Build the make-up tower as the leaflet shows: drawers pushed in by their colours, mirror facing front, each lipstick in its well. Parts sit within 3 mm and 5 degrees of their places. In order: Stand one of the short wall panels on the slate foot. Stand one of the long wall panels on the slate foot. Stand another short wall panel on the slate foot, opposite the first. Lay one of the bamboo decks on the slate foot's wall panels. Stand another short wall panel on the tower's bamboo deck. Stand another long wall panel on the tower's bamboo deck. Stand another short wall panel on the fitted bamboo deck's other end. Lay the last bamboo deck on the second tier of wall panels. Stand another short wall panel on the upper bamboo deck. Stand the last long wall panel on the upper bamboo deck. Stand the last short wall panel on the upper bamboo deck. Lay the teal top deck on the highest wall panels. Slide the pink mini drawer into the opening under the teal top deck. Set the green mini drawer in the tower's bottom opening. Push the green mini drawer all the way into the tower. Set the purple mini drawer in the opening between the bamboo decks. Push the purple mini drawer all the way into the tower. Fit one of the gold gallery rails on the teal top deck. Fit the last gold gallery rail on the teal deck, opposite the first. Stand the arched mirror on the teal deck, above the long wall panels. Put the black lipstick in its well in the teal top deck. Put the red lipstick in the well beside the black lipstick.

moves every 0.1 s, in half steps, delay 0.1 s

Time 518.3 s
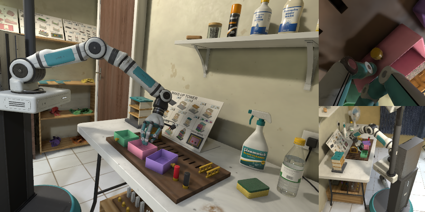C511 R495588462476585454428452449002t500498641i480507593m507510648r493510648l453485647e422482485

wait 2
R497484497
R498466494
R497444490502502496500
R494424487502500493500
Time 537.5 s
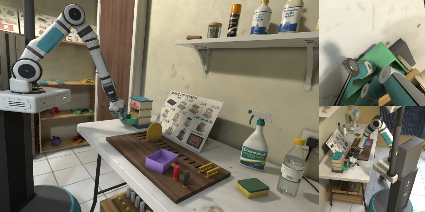C511 R444587557527586543574453548003t500496644i480507593m506510648r493510648l453485647e384443505

R519498513503500497500
R524498519
R530498522
R530498522
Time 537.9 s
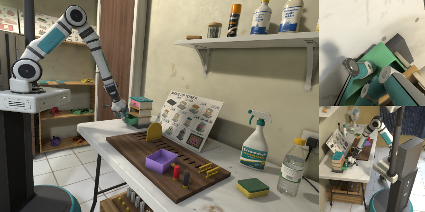C511 R447587559528585544574451547003t500496644i480507593m506510648r493510648l453485647e386445506

R522496516
R511496509
R504496502
hold
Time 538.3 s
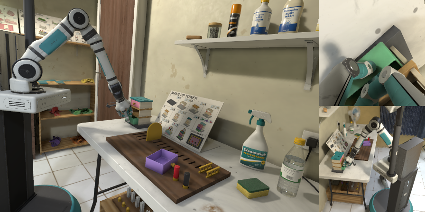C511 R453587563528585544574451547003t500496644i480507593m506510648r493510648l453485647e388447508

hold
hold
Rt500486502m504506500r496506500
Rt500488500m505507501r495507501
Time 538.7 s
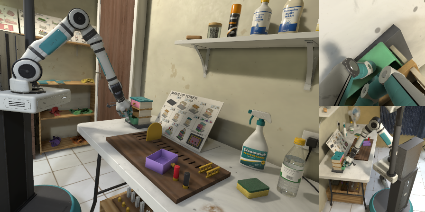C511 R453587563528585544574451547003t500496644i480507593m506510648r493510648l453485647e388447508

Rt500488499m505507500r495507500
Rt500492501m503504500r497504500
Rt500499502m501500499r500500499
Rt500502503
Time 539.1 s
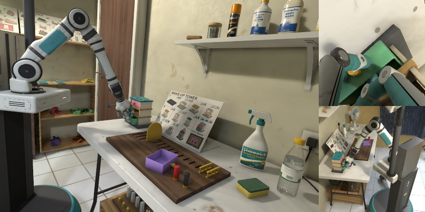C511 R453587563528585544574451547021t500484644i480507593m511516648r489516648l453485647e388447507

Rm500498499
Rr500499499
hold
hold
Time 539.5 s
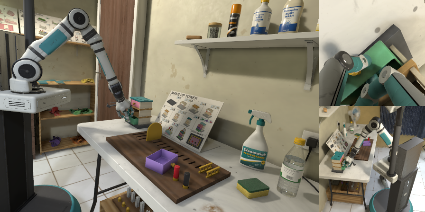C511 R453587563528585544574451547019t500485647i480507593m511515647r489515647l453485647e388447507

R495480491
R490464482
R482468470499500498500
R479486460499502498500
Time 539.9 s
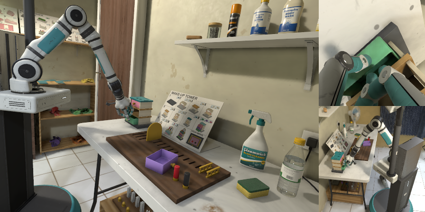C511 R452582561529585544574451547018t500486647i480507593m511515647r489515646l453485647e386445505

R479508460497502497500
R481524466495502497500
R486536478495502497500
R494540490497504497500
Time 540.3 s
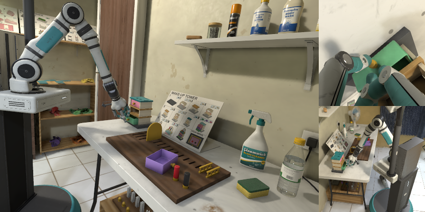C511 R448585553531586541573451547018t500486647i480507593m511515647r489515646l453485647e384443503

R507532505497502497500
R524514519499500498500
R531504524
R530500522
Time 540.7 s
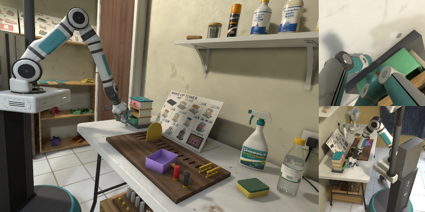C511 R451591556532586540573451547018t500486647i480507593m511514647r489515646l453485647e389447506

R524496519
R517496514
R510496505
hold
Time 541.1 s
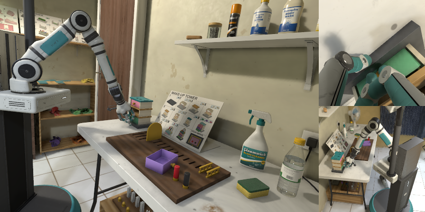C511 R456591559532586540573451547018t500486647i480507593m511514647r489515646l453485647e391449508

R499498498
hold
hold
R491496492
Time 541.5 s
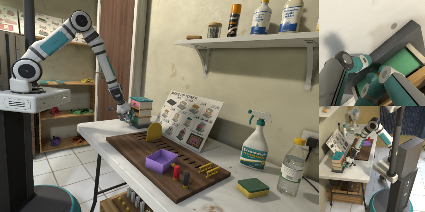C511 R456591559532586540573451547018t500486647i480507593m511514647r489515646l453485647e391449508

R481496484
R470490478
R464482476498500501500
R461468476500500500500
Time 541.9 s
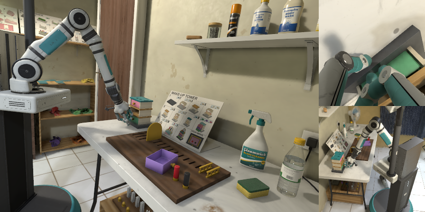C511 R452590556532586540573451547018t500486647i480507593m511514647r489515646l453485647e389447507

R459456477
R465460480502500499500
R473472484
R484486490
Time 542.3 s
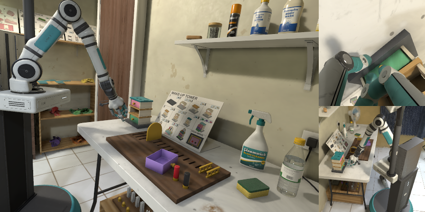C511 R444582552533585540573450547018t500486647i480507593m511514647r489515646l453485647e380440502

hold
hold
hold
hold
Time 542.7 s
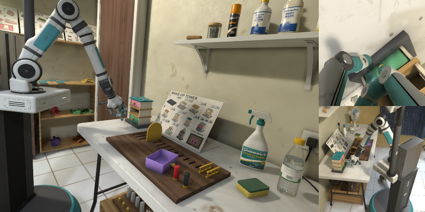C511 R443581551533586540573450547018t500486647i480507593m511514647r489515646l453485647e378439501

B498497501
B493491502
B488484504
B483477506
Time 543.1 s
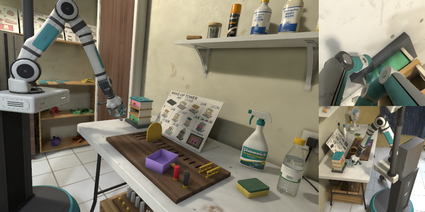C511 R441581550532586540573450547018t500486647i480507593m511514647r489515646l453485647e377439499

B479471508
B475466509
B471461510
B468457512
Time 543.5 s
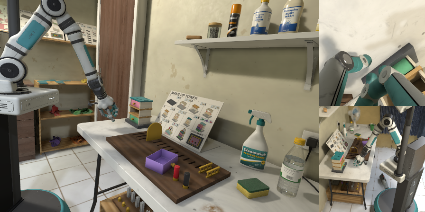C511 R429581539532586541572450549018t500486647i480507593m511514647r489515646l453485647e367439488

B466453513
B463449514
B461447514
B460445514
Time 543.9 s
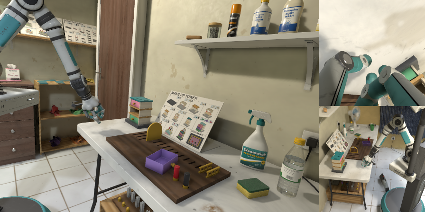C511 R413581525530586542570450551018t500486647i480507593m511514647r489515646l453485647e352439470

B460444515
B460444515
B460445515
B461447514
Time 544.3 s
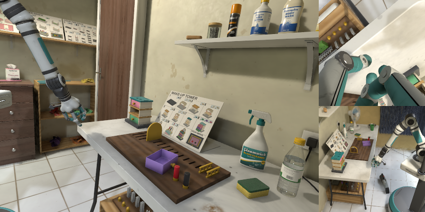C511 R391581502528586544567450555018t500486647i480507593m511514647r489515646l453485647e334439448

B463449514
B465452513
B468456512
B471461510
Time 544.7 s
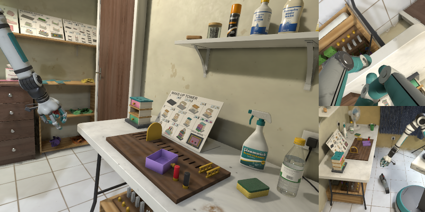C511 R373581484526586545565450557018t500486647i480507593m511514647r489515646l453485647e319439426

B475466509
B479471508
B483477507
B487483505
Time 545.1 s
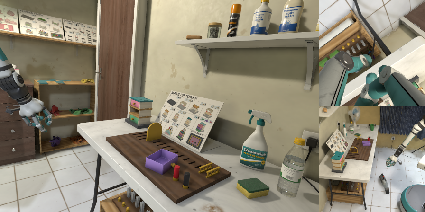C511 R362581471525586545563450559018t500486647i480507593m511514647r489515646l453485647e309439411

B492490502
B498496501
B505495503
B513488506
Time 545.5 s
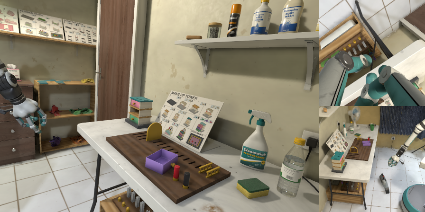C511 R360581468525586546563450560018t500486647i480507593m511514647r489515646l453485647e306439406

B521479510
B528471513
B535465516
B540461519
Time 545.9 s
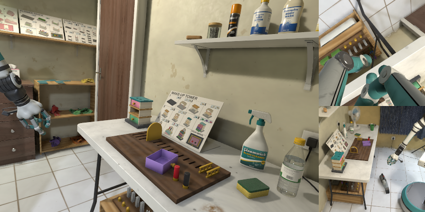C511 R368581463523586546561450562018t500486647i480507593m511514647r489515646l453485647e314439400

B544457521
B546455522
B547454522
B546456522
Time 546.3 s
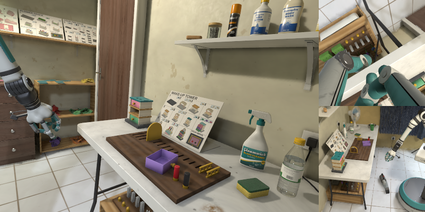C511 R385581454520586548557450565018t500486647i480507593m511514647r489515646l453485647e334439389

B543458521
B538462518
B533467515
B526474513
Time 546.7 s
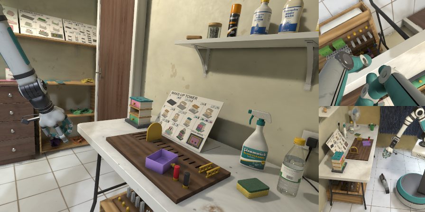C511 R401581447517586549553450569018t500486647i480507593m511514647r489515646l453485647e355439379

B519482509
B510490505
hold
hold
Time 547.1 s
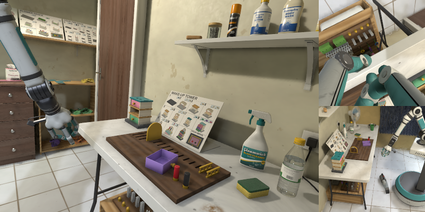C511 R407581445516586549551450570018t500486647i480507593m511514647r489515646l453485647e364439375

hold
hold
hold
hold
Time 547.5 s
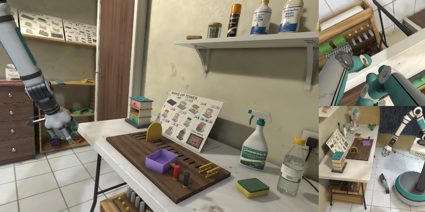C511 R406581445516586549551450570018t500486647i480507593m511514647r489515646l453485647e364439375

hold
hold
B504496502
B511488506
B520479510
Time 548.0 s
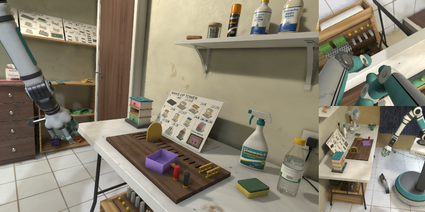C511 R407581445516586549551450570018t500486647i480507593m511514647r489515646l453485647e365439374

B529471513
B535464516
B540459519
B543456521
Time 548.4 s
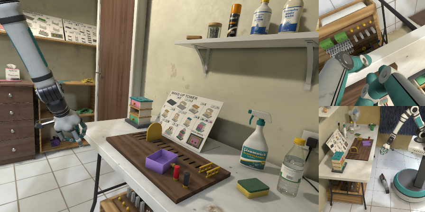C511 R419581440514586550548450572018t500486647i480507593m511514647r489515646l453485647e378439369

B545454522
B544455521
B542458520
B537462518
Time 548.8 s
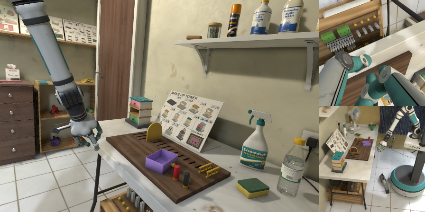C511 R438581434510586551543450575018t500486647i480507593m511514647r489515646l453485647e400439360

B531468515
B524476511
B515484507
B506493504
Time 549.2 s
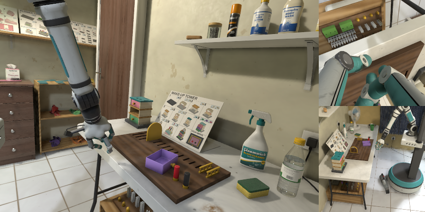C511 R449581431508586551540450577018t500486647i480507593m511514647r489515646l453485647e417439355

hold
hold
hold
hold
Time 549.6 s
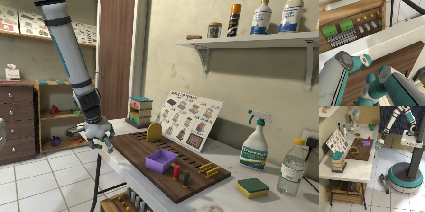C511 R449581431508586551540450577018t500486647i480507593m511514647r489515646l453485647e419439355

hold
hold
hold
R522488492506488498500
R548478485513476497500
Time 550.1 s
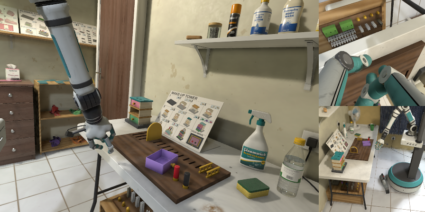C511 R450581431508586551540450577018t500486647i480507593m511514647r489515646l453485647e419439355

R574472479517468496500
R591470477518462493500
R606470472518456490500
R614474470515452490500
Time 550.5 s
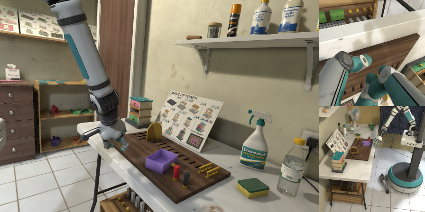C511 R464576428498579561520440578018t500486647i480507593m511514647r489515646l453485647e428440350

R619480469511448488500
R618486472508444485500
R614492473503440485500
R608500473496438483500
